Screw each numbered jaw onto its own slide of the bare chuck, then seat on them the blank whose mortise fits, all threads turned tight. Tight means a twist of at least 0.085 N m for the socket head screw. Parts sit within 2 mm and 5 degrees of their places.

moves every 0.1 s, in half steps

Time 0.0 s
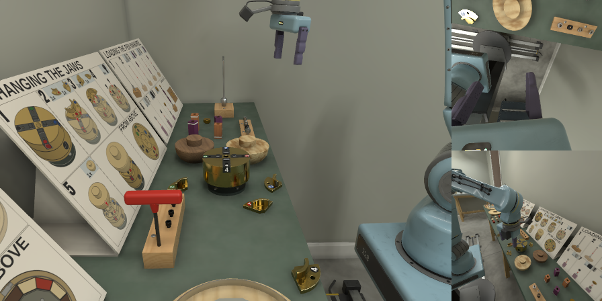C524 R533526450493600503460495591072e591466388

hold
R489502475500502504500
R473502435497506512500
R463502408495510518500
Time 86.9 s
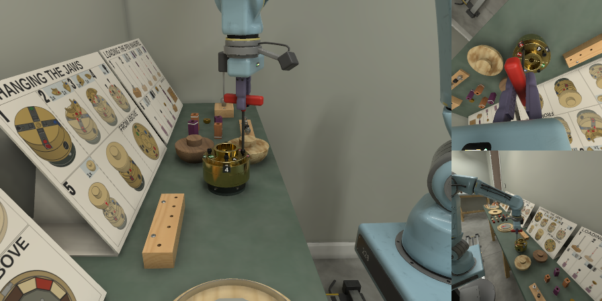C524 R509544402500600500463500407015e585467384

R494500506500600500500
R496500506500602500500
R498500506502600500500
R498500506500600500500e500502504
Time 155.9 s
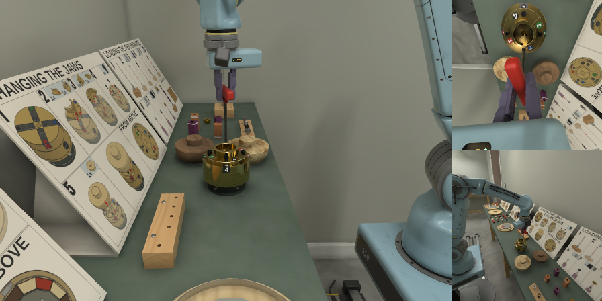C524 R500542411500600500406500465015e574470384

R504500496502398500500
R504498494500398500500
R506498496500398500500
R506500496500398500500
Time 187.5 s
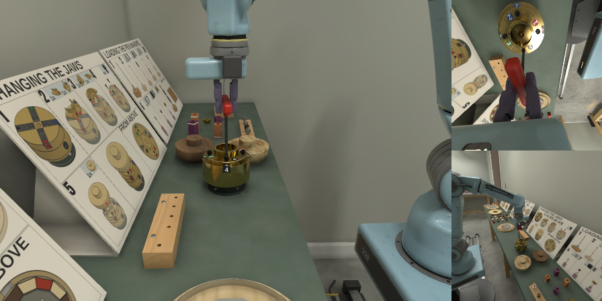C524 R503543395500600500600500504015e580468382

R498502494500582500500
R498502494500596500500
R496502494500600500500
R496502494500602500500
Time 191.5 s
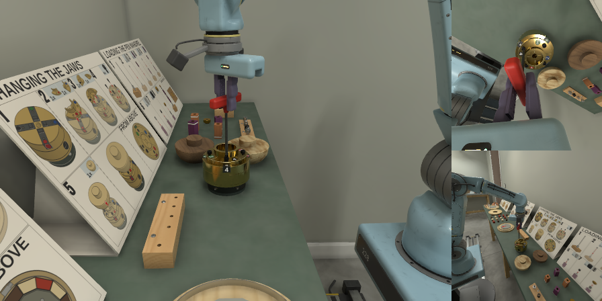C524 R500542396500600500423500564015e576469375

R496500494500398500500
R498498492500398500500
R500500492500398500500
R500500494500398500500
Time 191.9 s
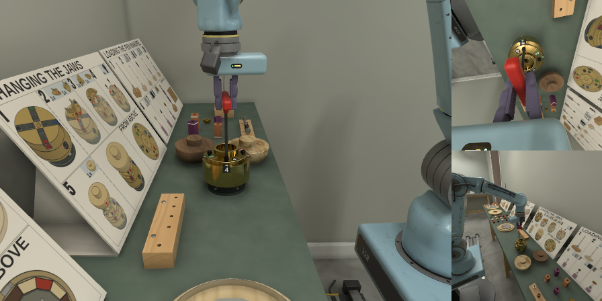C524 R500542394500600500401500483015e576469376

R502500496500398500500
R504500494500400500500
R504500494500398500500
R504500496500398500500
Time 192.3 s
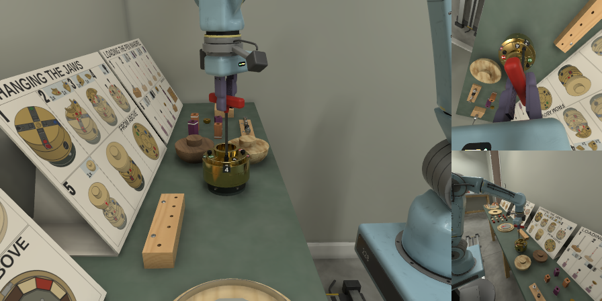C524 R500542393500600500440500420015e577469378

R506500496500398500500
R506500498500396500500
R506498498500396500500
R506500500500398500500
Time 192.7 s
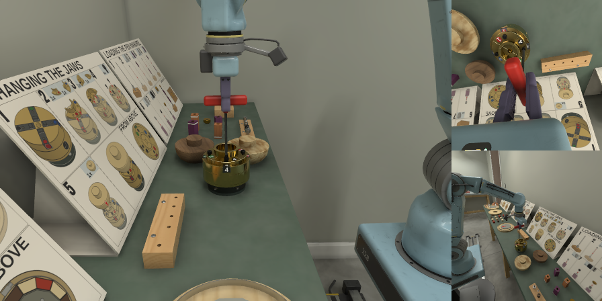C524 R501542393500600500514500401015e579468379

R508500502500400500500
R506500502500402502500
R504498504500400502500
R504498504500400500500
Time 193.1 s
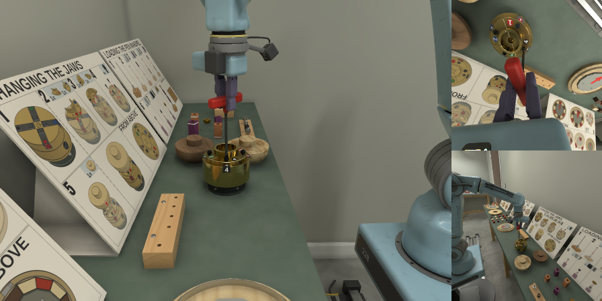C524 R503541393500600500577500437015e580468380

R504500504500402500500
R504502506500404500500
R502502506500402500500
R500502506500410500500
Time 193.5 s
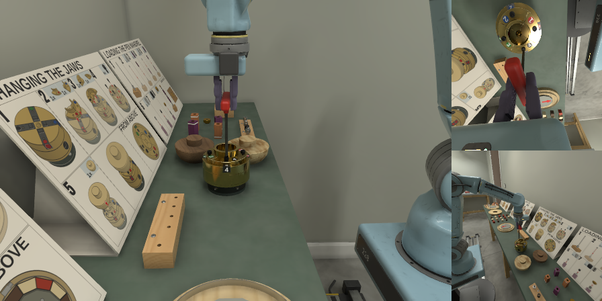C524 R503542394500600500600500495015e581468381

R500502504500446500500
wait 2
R500500500500500500500
hold
R500506500
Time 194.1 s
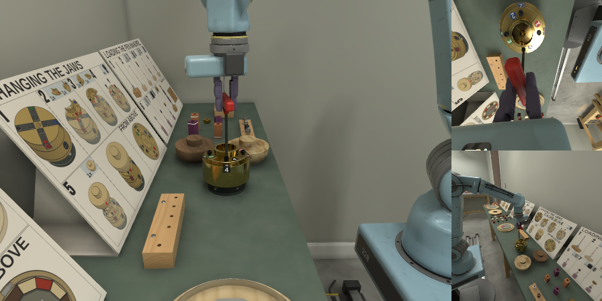C524 R503542395500600500598500519015e580468381

R500510500500502500500
R498508498500512500500
R500502498500530500500
R500500496500558500500
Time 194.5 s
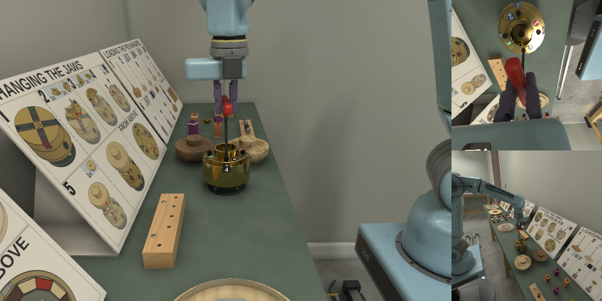C524 R503543395500600500600500508015e580468381

R498500496500584500500
R498500494500596500500
R496500494500600500500
R496500494502602500500
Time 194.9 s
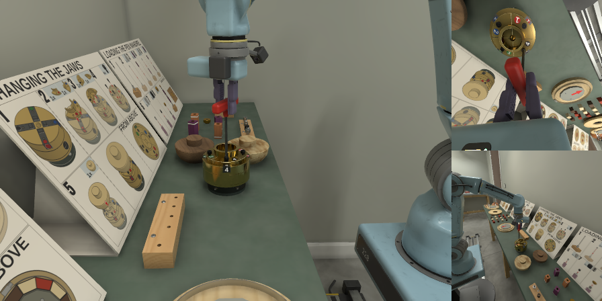C524 R503544394500600500583500444015e580468380

R494500496500602500500
R494500498500602500500
R494500498500602500500
R492500500502600500500
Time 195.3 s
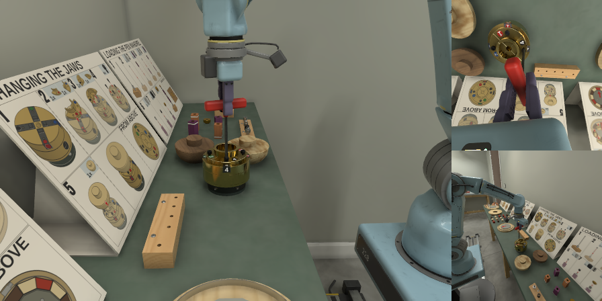C524 R502544393500600500521500402015e578468379

R494500500500600500500
R492500502500602500500
R494500504500602500500
R494500504500602500500
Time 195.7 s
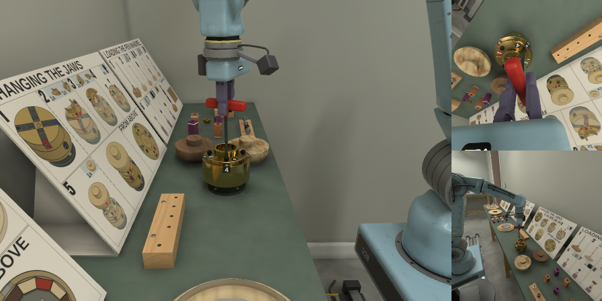C524 R500544393500600500448500415015e577469377

R496500506500600500500
R496500506502604500500
R498500506502606500500
R498500508500606500500
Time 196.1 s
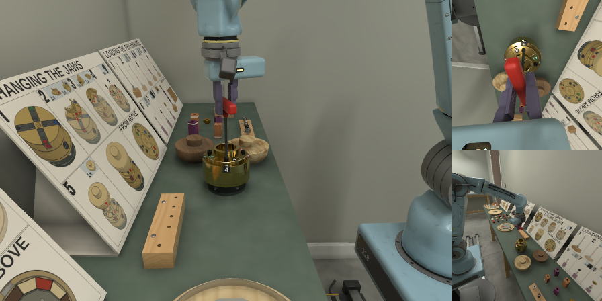C524 R499544394500600500403501475015e576469376

R500500508500606502500e498500502
R502502508500606500500
R504502508500606502500
R504502506500604500500
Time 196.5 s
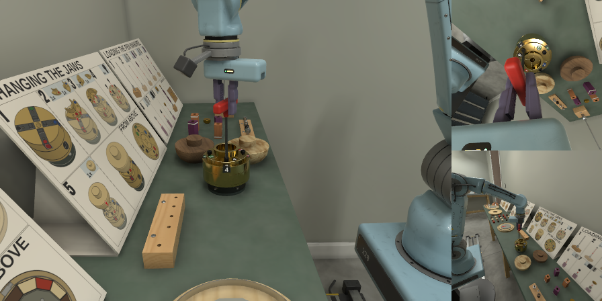C524 R500544396500600500414500552015e575469376

R504502504502604500500
R504502504500602500500
R506502502500602500500
R506502502500602500500
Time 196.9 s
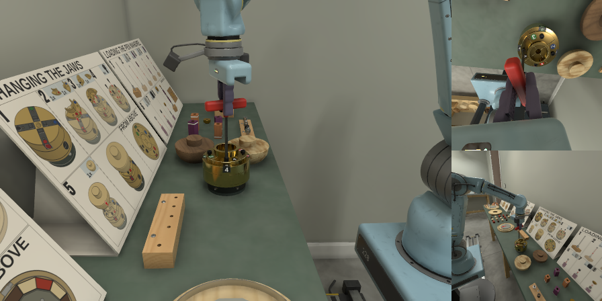C524 R501544396500600500476501597015e576469374

R506502500502600500500
R506502498502600500500
R504502498500570500500
R502502500500530502500
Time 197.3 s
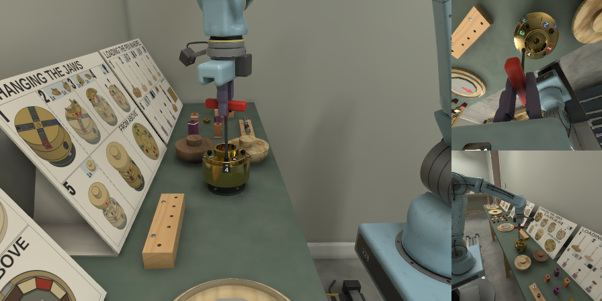C524 R502544396500600500541500591015e576469372

hold
hold
R498496500500494500500
R498490500500482500500
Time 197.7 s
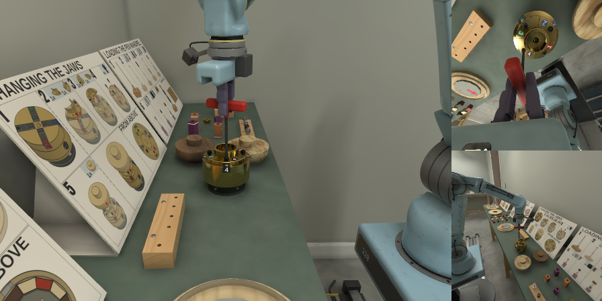C524 R502544396500600500542500591015e577469372

R496488502500448500500
R496492502500416502500
R494496500500400500500
R494498498500398500500
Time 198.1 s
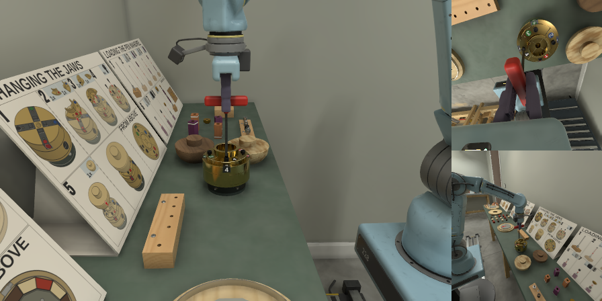C524 R501542396500600500500500600015e577469374

R492500498500396500500
R494500498500398500500
R496500496500398500500
R496500494500398500500
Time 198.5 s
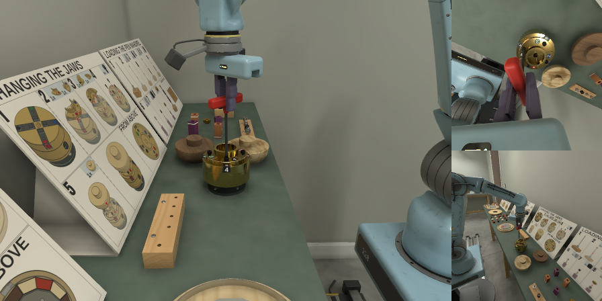C524 R500542396500600500424500565015e576469375

R496500494500396500500
R498500494500398500500
R498500494500398500500
R500498494502398500500
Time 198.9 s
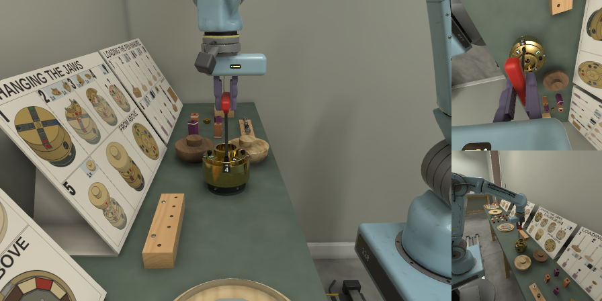C524 R499542394500600499400500493015e576469376

R502498494502398500500
R504500494500396500500
R504500494500398500500
R504500494500398500500
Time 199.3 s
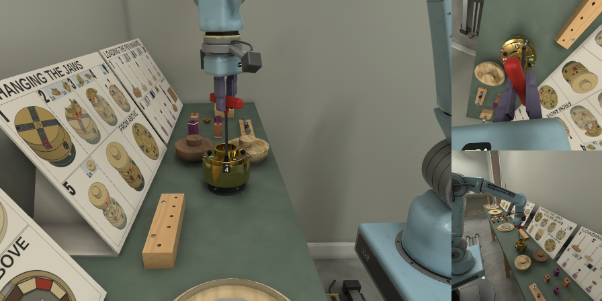C524 R500542393500600500433500426015e577469377

R506500496500398500500
R506500498500396500500
R506500500500398500500
R508500500500398500500
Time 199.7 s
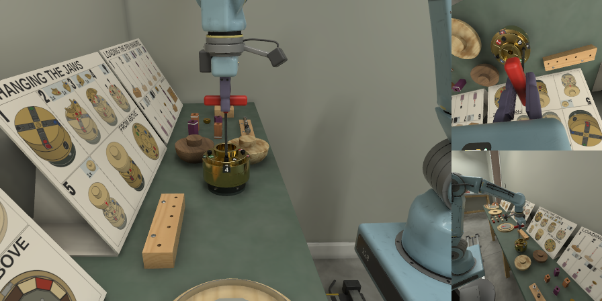C524 R501542393500600500503500400015e579468379

R506500500500398500500
R506498502500398502500
R506498504500400502500
R506498504500402500500
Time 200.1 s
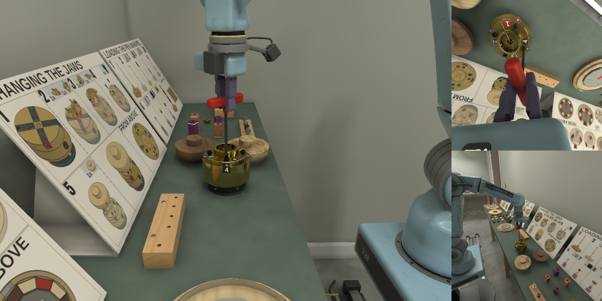C524 R503542393500600500571500430015e580468380

R502500506500404500500
R502502506500402500500
R502502506500402500500
R502502506500412500500
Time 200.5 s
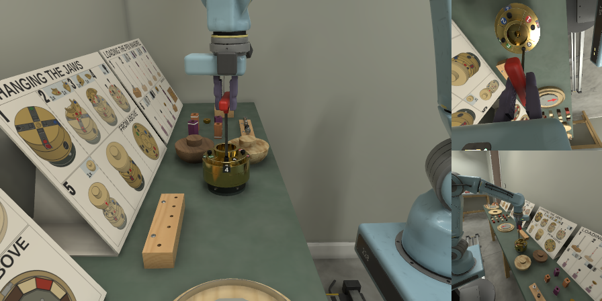C524 R503542394500600500599500487015e581468381

R500502504500448500500
R500500502500482500500
hold
hold
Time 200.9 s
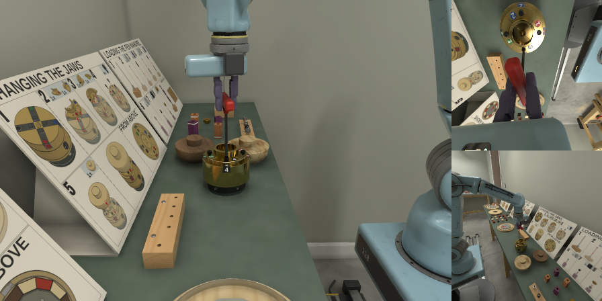C524 R503542395500600500598500519015e580468381

R500508498
R500514498500502500500
R500510498500510500500
R500502498500526500500
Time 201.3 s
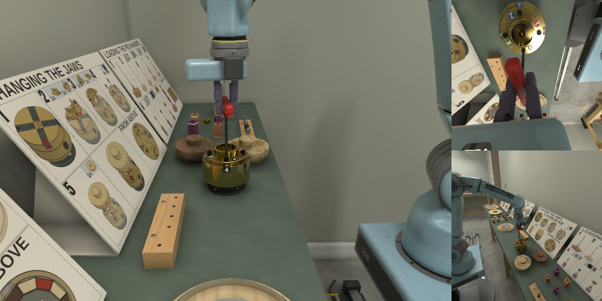C524 R503544395500600500599500513015e580468381

R500502496500558500500
R498502496500586500500
R498502494500598500500
R496502494500600500500
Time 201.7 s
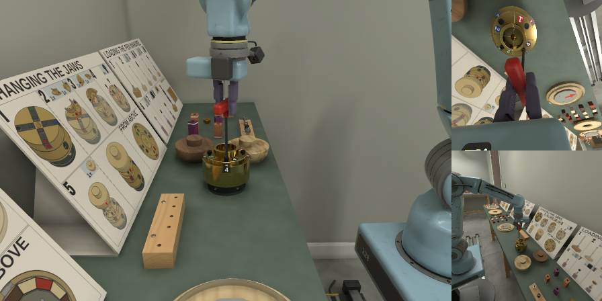C524 R503544394500600500588500452015e580468380

R496502494500602500500
R494502496500600500500
R494502498500602500500
R494502498500602500500
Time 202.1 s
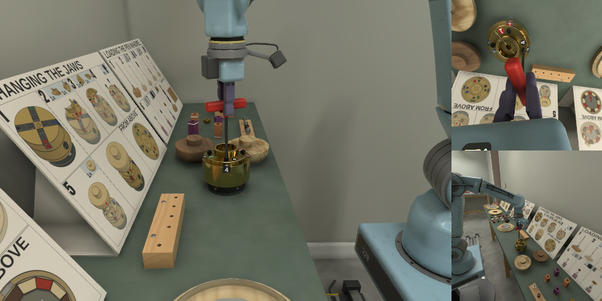C524 R502544393500600500531500405015e579468379

R494502500500600500500
R492502500500600500500
R492502502498602500500
R494502504498602500500
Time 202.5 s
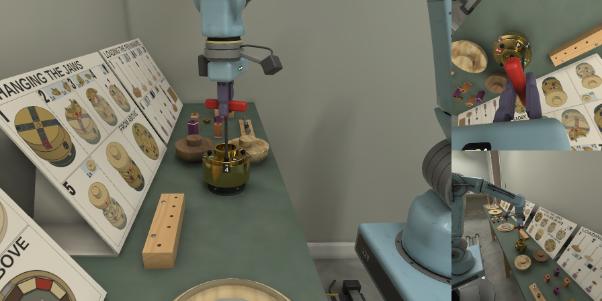C524 R501544393500600500457500410015e577469378

R494502504500600500500
R494502504500602500500
R496502506500604500500
R498502506498604500500
